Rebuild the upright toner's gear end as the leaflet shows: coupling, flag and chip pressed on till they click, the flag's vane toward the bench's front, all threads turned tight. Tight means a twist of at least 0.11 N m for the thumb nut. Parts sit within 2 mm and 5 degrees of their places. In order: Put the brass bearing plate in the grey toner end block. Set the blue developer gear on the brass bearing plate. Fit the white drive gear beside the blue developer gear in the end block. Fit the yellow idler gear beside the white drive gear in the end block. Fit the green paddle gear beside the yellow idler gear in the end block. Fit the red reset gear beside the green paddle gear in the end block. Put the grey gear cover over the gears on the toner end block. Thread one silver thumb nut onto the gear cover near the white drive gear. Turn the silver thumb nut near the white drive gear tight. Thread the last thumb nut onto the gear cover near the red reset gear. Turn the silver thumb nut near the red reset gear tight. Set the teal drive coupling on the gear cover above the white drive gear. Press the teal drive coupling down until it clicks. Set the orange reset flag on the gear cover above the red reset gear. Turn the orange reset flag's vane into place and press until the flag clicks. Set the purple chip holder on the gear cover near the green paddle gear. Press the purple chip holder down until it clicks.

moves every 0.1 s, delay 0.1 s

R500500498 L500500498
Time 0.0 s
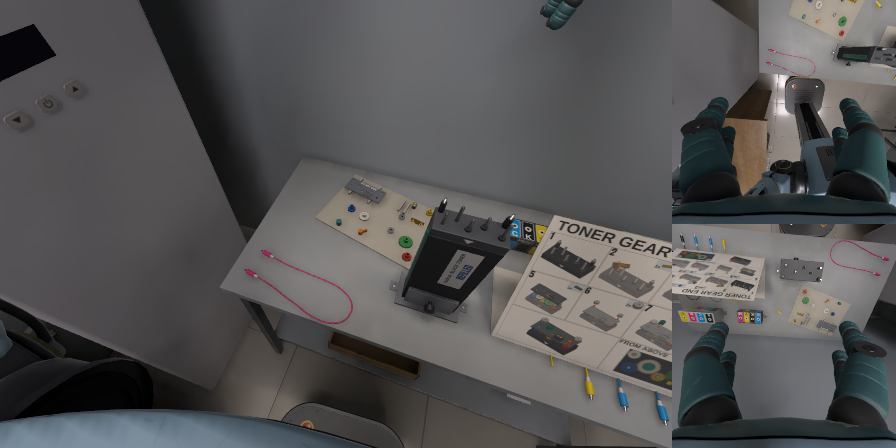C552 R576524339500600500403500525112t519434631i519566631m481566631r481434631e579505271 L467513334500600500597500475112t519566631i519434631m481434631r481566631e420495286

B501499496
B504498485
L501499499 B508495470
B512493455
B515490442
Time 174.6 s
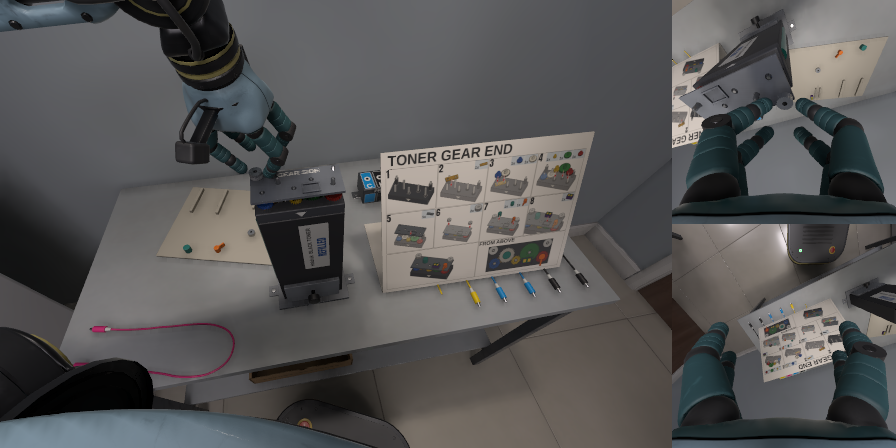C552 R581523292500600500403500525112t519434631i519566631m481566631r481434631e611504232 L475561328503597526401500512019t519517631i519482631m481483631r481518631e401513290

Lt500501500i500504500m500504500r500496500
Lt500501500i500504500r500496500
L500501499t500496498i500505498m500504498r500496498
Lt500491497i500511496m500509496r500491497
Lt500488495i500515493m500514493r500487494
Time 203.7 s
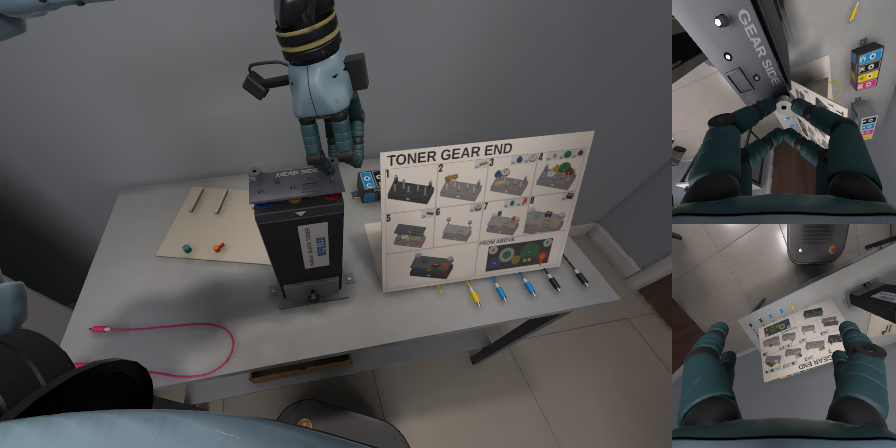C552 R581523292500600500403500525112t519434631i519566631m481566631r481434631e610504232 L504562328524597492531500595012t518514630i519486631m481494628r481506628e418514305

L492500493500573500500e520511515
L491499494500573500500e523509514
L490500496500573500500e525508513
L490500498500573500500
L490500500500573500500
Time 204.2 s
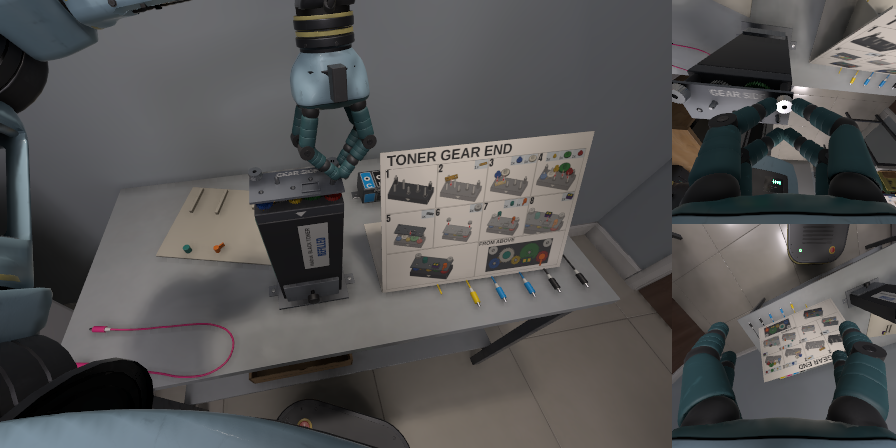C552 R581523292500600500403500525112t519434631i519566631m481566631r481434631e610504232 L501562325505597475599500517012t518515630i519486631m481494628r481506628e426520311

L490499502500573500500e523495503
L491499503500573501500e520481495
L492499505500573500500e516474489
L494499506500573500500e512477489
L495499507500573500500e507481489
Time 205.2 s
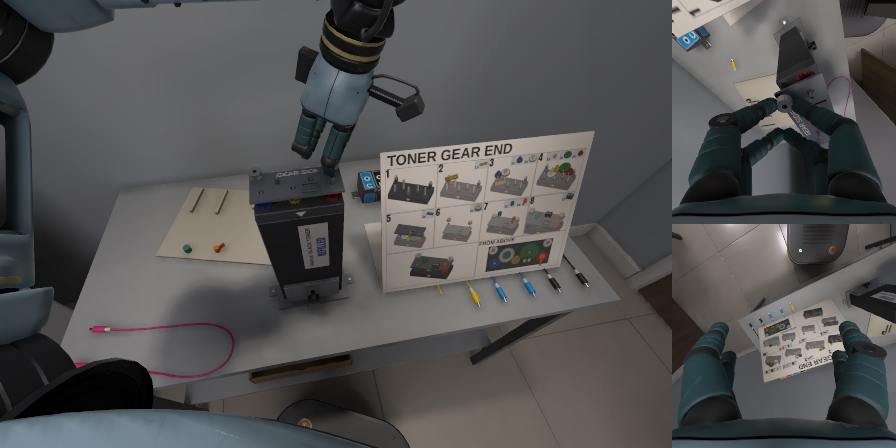C552 R581523292500600500403500525112t519434631i519566631m481566631r481434631e610504232 L496562331477597511457500409012t519515630i519486631m481494628r481506628e435512309

L503499503500552500500e486508502
L502499502500533500500t500495498i500508497m500504498r500496498
L500499500500517500500t500501500i500501500m500499500r500499500
Lt500502500i500498500m500498500r500502500
L499499499t500504500i500497499m500496500r500504500
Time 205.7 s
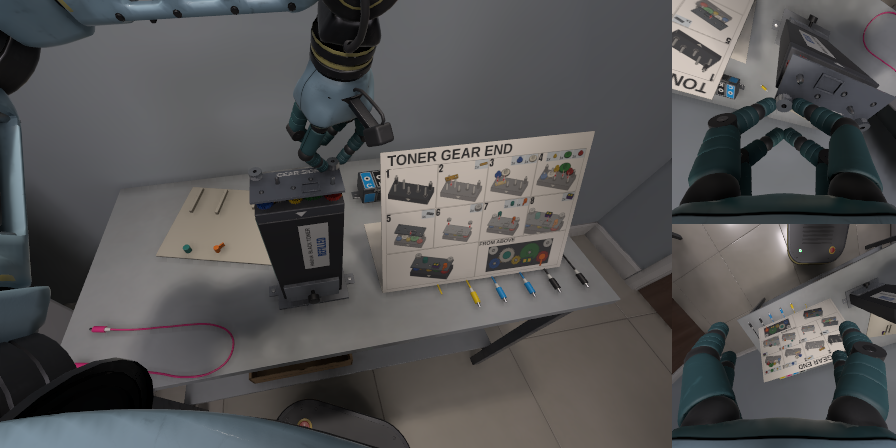C552 R581523292500600500403500525112t519434631i519566631m481566631r481434631e611504232 L498562332487597522413500450016t519516630i519484632m481492628r481507628e430515309

Li500498499r500504500
Lt500501500
Li500498500m500495501r500506501
Lt500500501m500493502r500507502
L499499499500495500500m500493502r500507502
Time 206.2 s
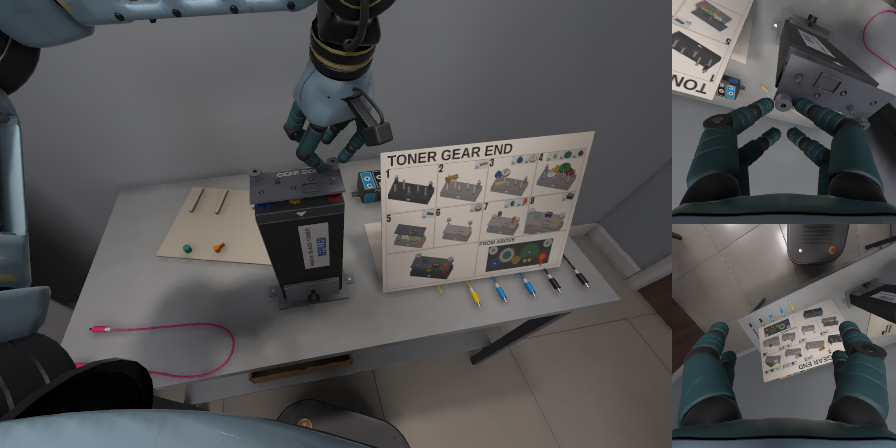C552 R581523292500600500403500525112t519434631i519566631m481566631r481434631e611504232 L498562332487597522413500450021t519518630i519482631m481488629r481512629e430515309

L498498498500485500500t500501501m500494502r500505502
L496497496500469500500t500501500r500504501
L495497494500450500500e514492498
L495497493501435500500e516490497
L496498492501428500500e516491497
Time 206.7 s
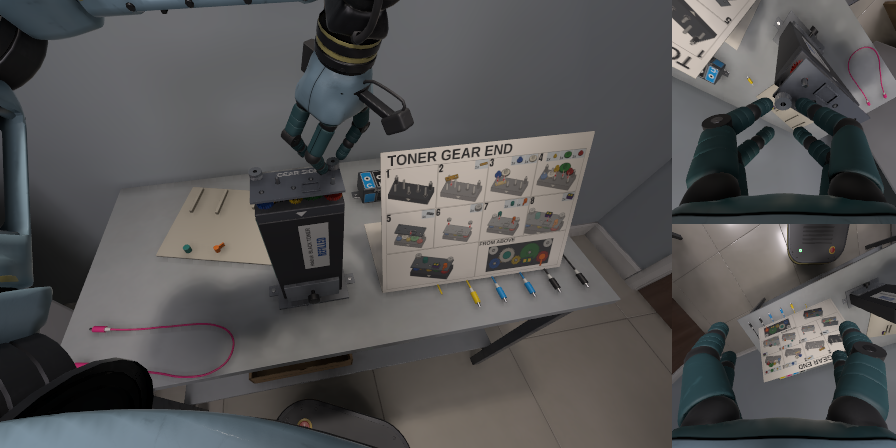C552 R581523292500600500403500525112t519434631i519566631m481566631r481434631e611504232 L497561331479597515440499420023t519519631i519481631m481481631r481519631e432513309

L497499491501426500500e512493498
L499499490500426500500e507495498
L501499490500426500500e503495497
L502500491500426500500e499496496
L504500493500425500500e494495495
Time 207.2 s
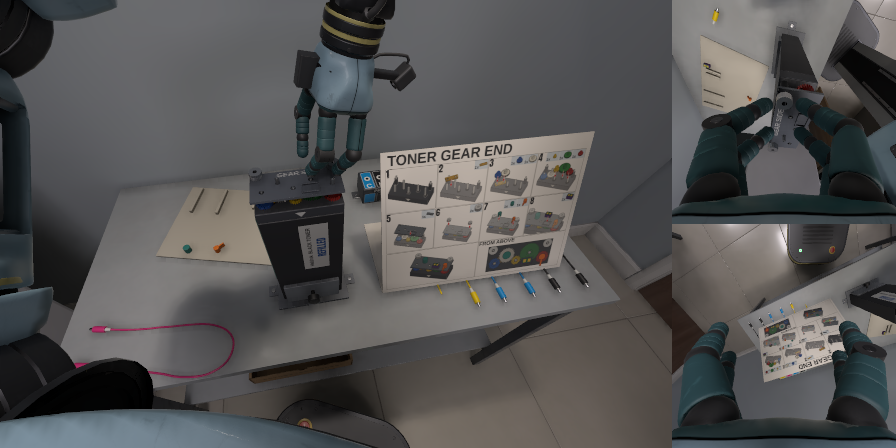C552 R581523292500600500403500525112t519434631i519566631m481566631r481434631e610504232 L497561326478597486554500416023t519520631i519481631m481481631r481520631e437510307

L506499494500425500500e490494494
L507499495500425500500e486493492
L507499497500426500500e484492490
L507499499500426500500e482490487
L507499501500426500500e482487484
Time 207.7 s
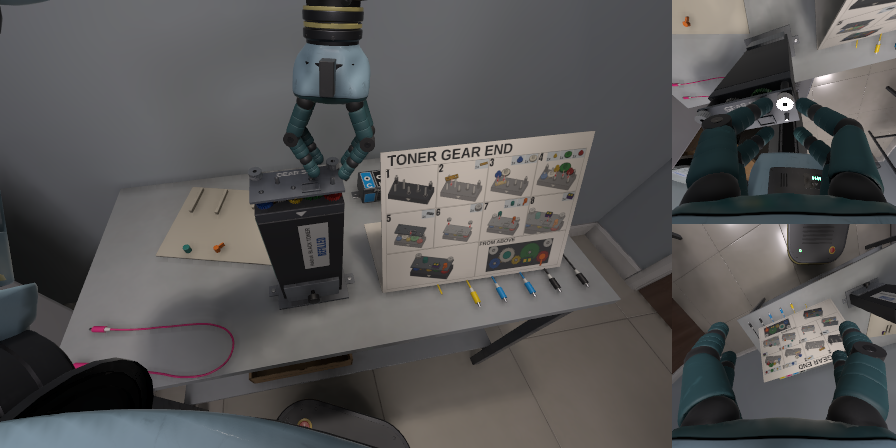C552 R581523292500600500403500525112t519434631i519566631m481566631r481434631e610504232 L500560325500597474600500501023t519520631i519481631m481481631r481520631e432507305

L507500503500426500500e482487482
L506500504500426500500e480493486
L505499506500426500500e480498489
L503499507500425500500e482499491
L501499508500425500500e486499492
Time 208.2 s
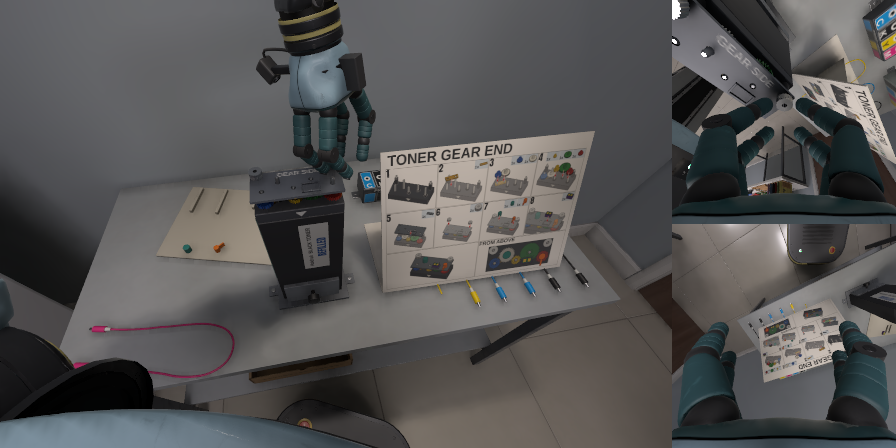C552 R581523292500600500403500525112t519434631i519566631m481566631r481434631e611504232 L504561327523597488544500590023t519520631i519481631m481481631r481520631e424503298

L500499507500426500500e491499494
L498499507500426500500e497497495
L496499507500426500500e503496497
L494500506500425500500e510491496
L493500505501425500500e519484491
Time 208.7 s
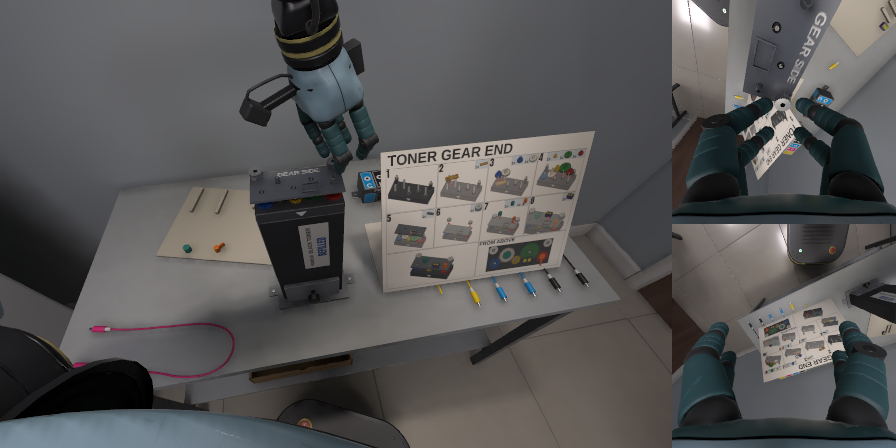C552 R581523292500600500403500525112t519434631i519566631m481566631r481434631e611504232 L503560331520597515439500579023t519520631i519481631m481481631r481520631e421502295

L493501503501433500500
L494501501501448500500
L495502500500466500500t500495500i500504500m500504500r500496500
L497502500500482500500
L498502500t500495500i500504500m500504500r500496500
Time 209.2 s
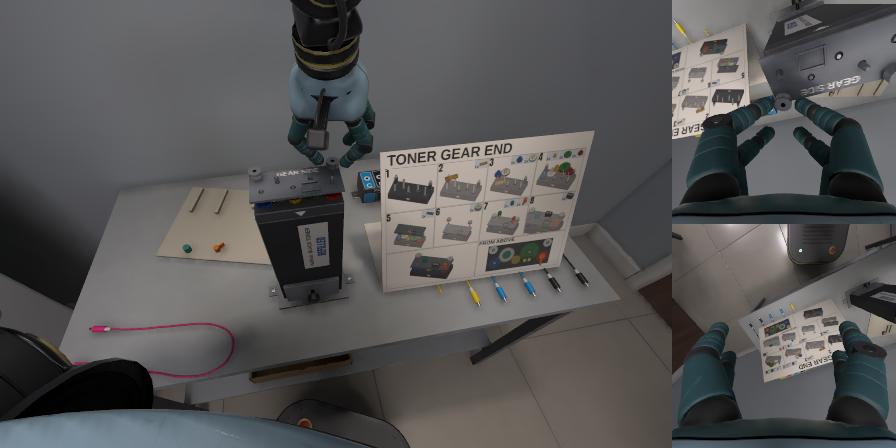C552 R581523292500600500403500525112t519434631i519566631m481566631r481434631e610504232 L500561333502597526401500510019t519517631i519482631m481482631r481518631e428495291

Lt500496500i500499500m500504500r500496500
Lt500499500i500501500m500501500r500499500
Lt500496498i500508497m500506498r500494498
Lt500492496i500515494m500511495r500489495
Lt500490496i500518493m500514494r500486494
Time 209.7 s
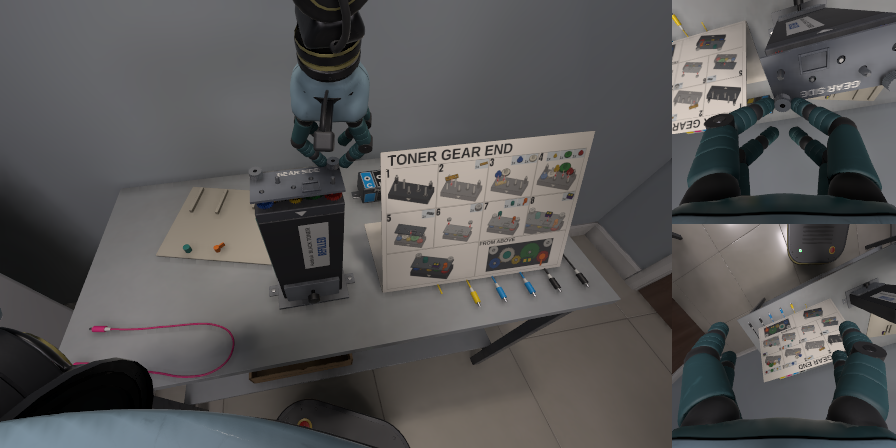C552 R581523292500600500403500525112t519434631i519566631m481566631r481434631e610504232 L500562333502597526400500507014t519514631i519483631m481488630r481512630e429495291

L500500498500506500500
L501499498500515500500t500490496
L503499497500532500500t500492497i500514495m500504498r500496498
L504500496500550500500t500493498i500511497m500502500r500498500
L505500495500565500500i500512495m500503499r500497499
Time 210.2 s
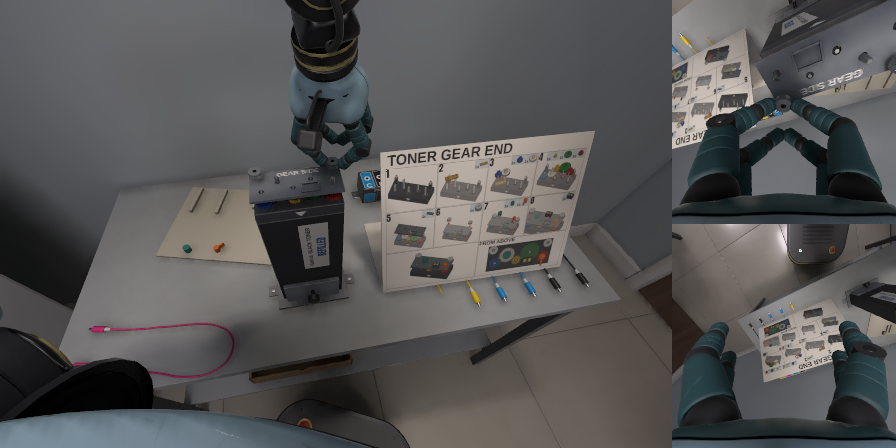C552 R581523292500600500403500525112t519434631i519566631m481566631r481434631e610504232 L501562333507597525404500529013t519513630i519485631m481494627r481506627e427497292

L505500493500572499500t500491497i500514495m500505498r500495498e477529520
L504500492500574499500t500490496i500516494m500506497r500494497
L503499491500574499500i500516493m500507497r500493497
L501500490500574500500
L499500490500574500500
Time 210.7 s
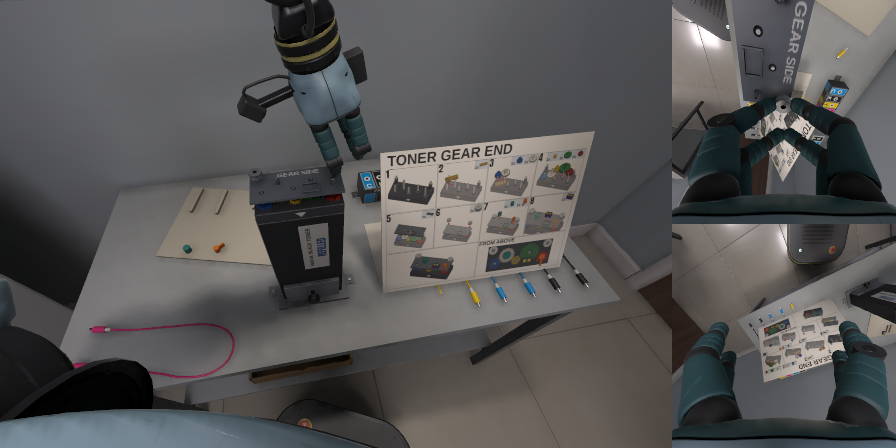C552 R581523292500600500403500525112t519434631i519566631m481566631r481434631e611504231 L504562329525597503490500599012t519513631i519485631m481494628r481506628e418511302

L497500490500574500500e510520518
L495500491500575499500e515516517
L493500492500575499500e519513516
L491500493500575500500e522512515
L490500495500574500500e525511514
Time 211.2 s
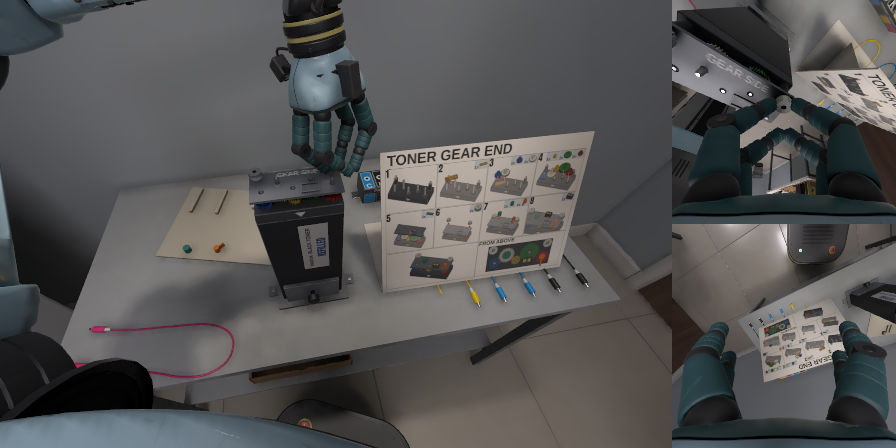C552 R581523292500600500403500525112t519434631i519566631m481566631r481434631e610504232 L502562325514597478585500553012t519514631i519486630m481494628r481506628e424518309

L490499497500574500500e525509512
L490499499500574500500e525507510
L490500501500574500500e523499505
L490500503500574500500e520486497
L491499505500574500500e516477491
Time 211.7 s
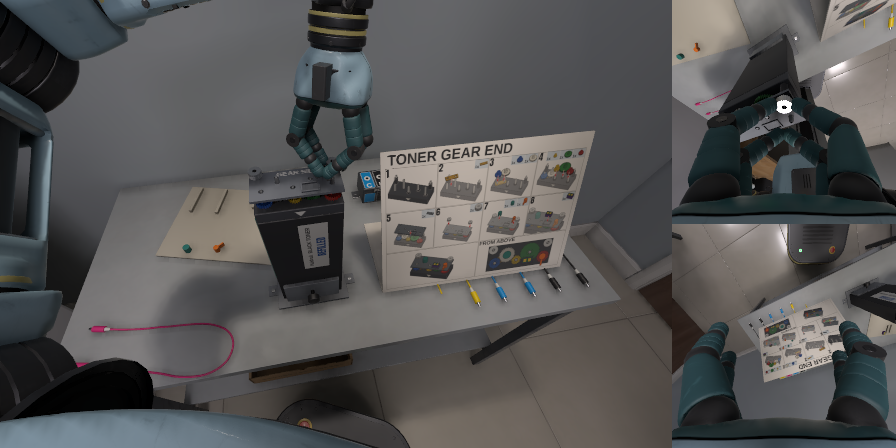C552 R581523292500600500403500525112t519434631i519566631m481566631r481434631e610504232 L498562325487597478585500448012t519514631i519486630m481494628r481506628e433519312

L492499506500574500500e512476489
L494499507500574500500e507482490
L496499508500574500500e502486492
L498499508501575500500e496493495
L500499508500575500500e490500499
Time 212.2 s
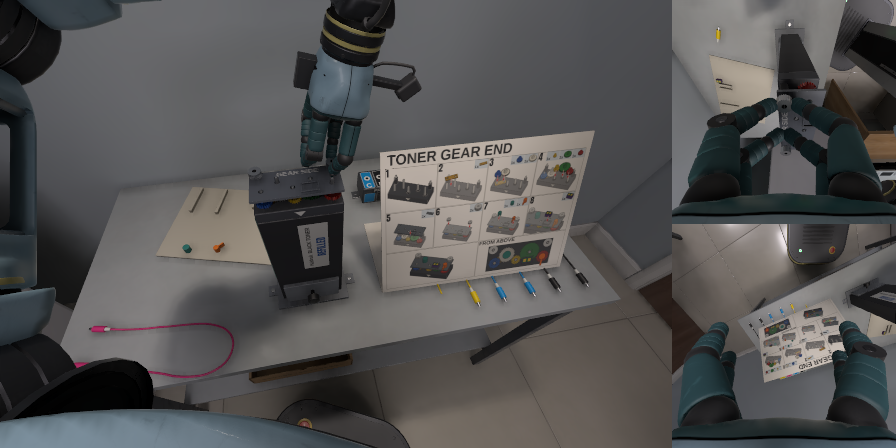C552 R581523292500600500403500525112t519434631i519566631m481566631r481434631e610504232 L496562329474597502492500400012t519514631i519486630m481494628r481506628e436511309

L502499508500575500500e486506501
L503499506500566500500e484509502
L503500504500552500500e486508502
L501499502500533500500t500494498i500507497m500503498r500497498
L500499501500517500500t500501500i500501500m500501500r500499500
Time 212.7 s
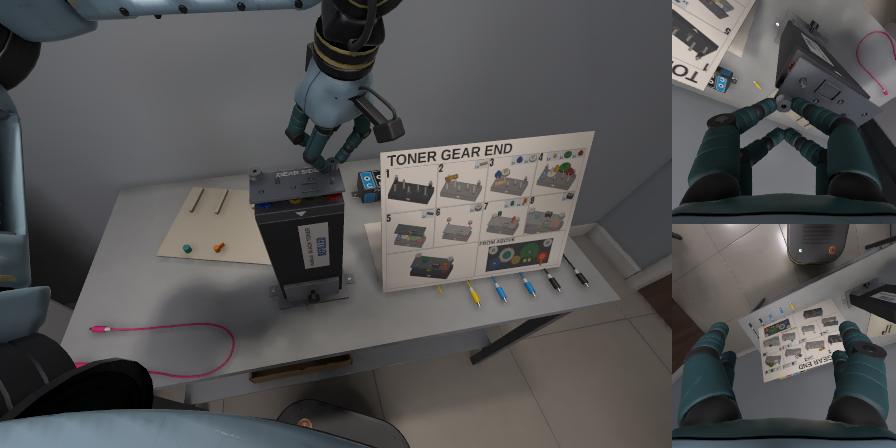C552 R581523292500600500403500525112t519434631i519566631m481566631r481434631e610504232 L498562332485597521419500441012t519514631i519485630m481494628r481506628e431514309

Lt500503500i500498500m500498500r500502500
Lt500505500i500497500m500496500r500504500
Li500497500m500496500r500504500
Lm500495500r500505500
Li500499500m500493502r500506502
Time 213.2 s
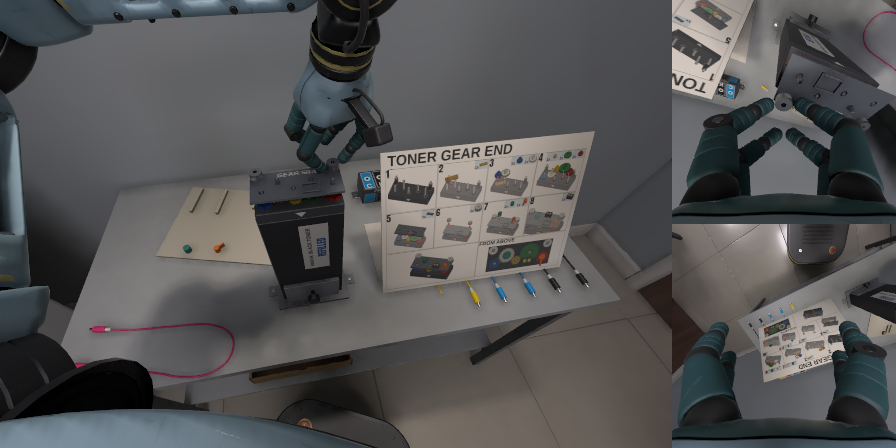C552 R581523292500600500403500525112t519434631i519566631m481566631r481434631e611504232 L498562332487597522414500449021t519519631i519482631m481490628r481510628e430514309

Lm500493502r500507502
L499499499500495500500t499501500m500494502r500506502
L498498498500485500500i500499500m500496501
L496497496500468500500m500497501r500503501
L495497494500450500500e515492498
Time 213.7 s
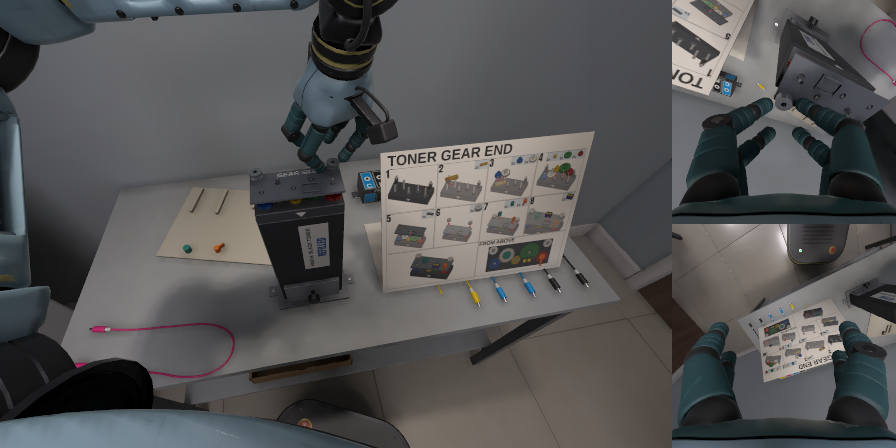C552 R581523292500600500403500525112t519434631i519566631m481566631r481434631e611504232 L498562332484597521419500441023t518520631i519481631m481482630r481518630e430514309

L495497493500435500500e517491497
L496498491500428500500e516491497
L498498491501426500500e512493497
L499499490501426500500e508494497
L501499491501426500500e503495497
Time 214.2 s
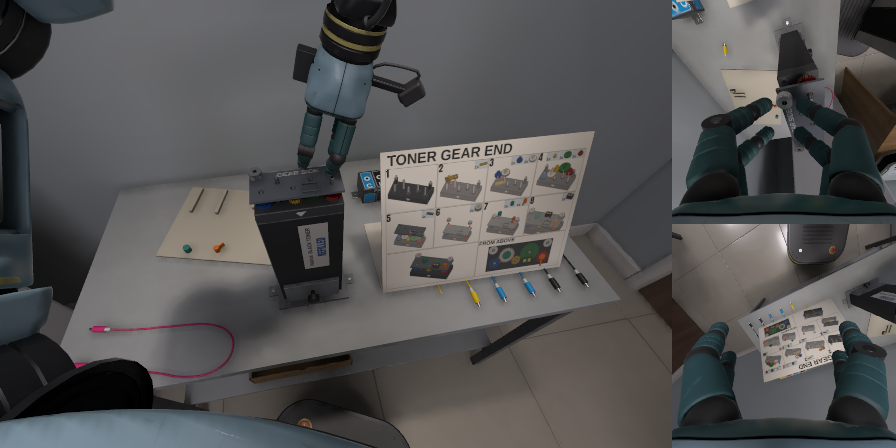C552 R581523292500600500403500525112t519434631i519566631m481566631r481434631e610504232 L496561329474597499503500400024t518520631i519480631m481481631r481519631e436510308

L503499491500426500500e498496497
L504499492500426500500e494495496
L505500494500426500500e490494494
L507500496500425500500e486493491
L508500497500425500500e484492489
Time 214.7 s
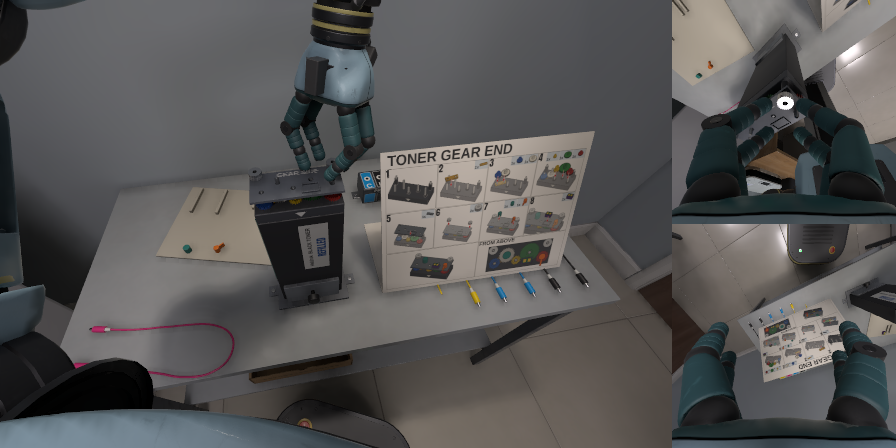C552 R581523292500600500403500525112t519434631i519566631m481566631r481434631e610504232 L498561325489597477591500458024t518520631i519480631m481481631r481519631e435508306

L508499499500425500500e482490486
L507499501500426500500e482487483
L506499503500426500500e480491485
L506499504500426500500e478496488
L504499506500426500500e479499491
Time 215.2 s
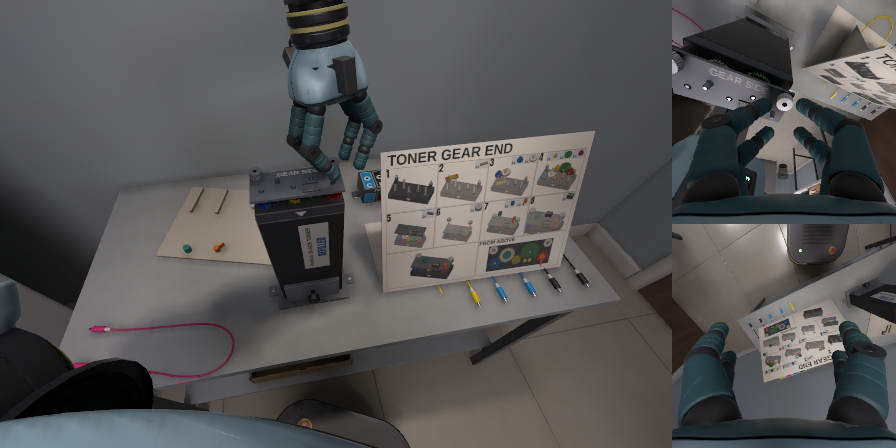C552 R581523292500600500403500525112t519434631i519566631m481566631r481434631e610504232 L503561326518597482570500572024t518520631i519480631m481481631r481519631e426503299

L503499507500426500500e482498491
L501499508500426500500e486498492
L500499507500425500500e491499494
L498499507501425500500e496499496
L496500507501425500500e503496497
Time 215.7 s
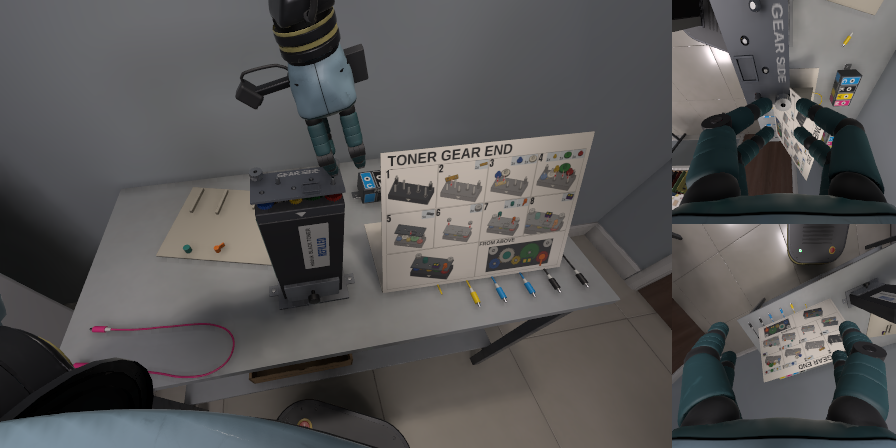C552 R581523292500600500403500525112t519434631i519566631m481566631r481434631e611504232 L504561330525597505478500597024t518520631i519480631m481481631r481519631e421503296

L495500506500426500500e511491495
L493501505500426499500e517488495
L493501503500433499500e520486494
L493501501501447500500
L495502500501466500500t500496500i500504500m500505500r500496500
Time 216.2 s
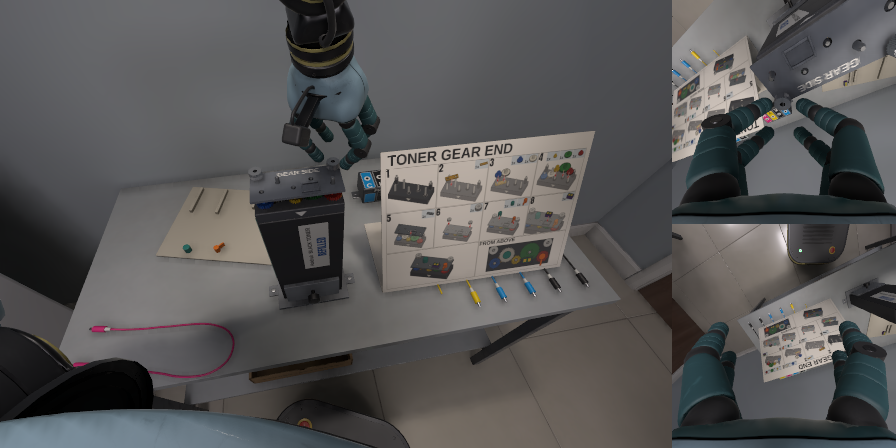C552 R581523292500600500403500525112t519434631i519566631m481566631r481434631e610504232 L501561333507597524404500528024t518520631i519480631m481481631r481519631e425499294

L497502499500483500500
L498502499t500496500i500504500r500496500
Lt500496500i500504500m500504500r500496500
L499500499500500500500t501500500i500501500m500501500r500499500
L499500499t500497499i500506498m500506498r500495498
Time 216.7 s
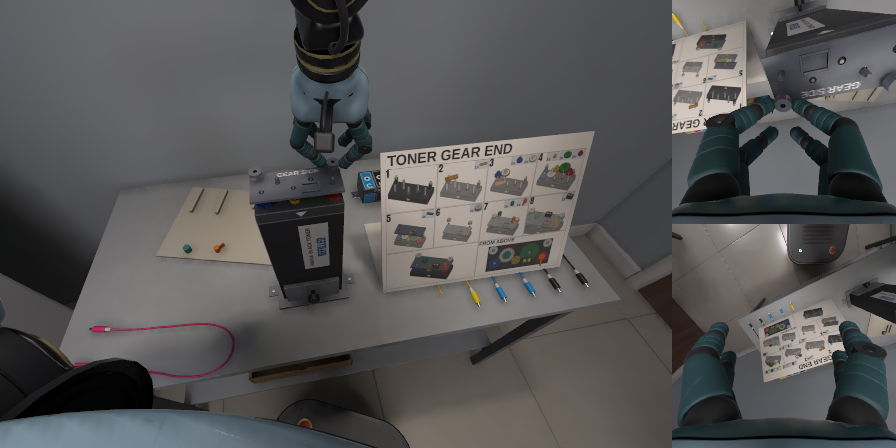C552 R581523292500600500403500525112t519434631i519566631m481566631r481434631e610504232 L500562333502597525400500506016t518515631i519483631m481486631r481514631e428497293

Lt500494497i500513495m500511495r500489495
Lt500491496i500516493m500514494r500486494
L499500499500505500500
L501500499500515500500t500491497i500516494m500508497
L503500498500532500500
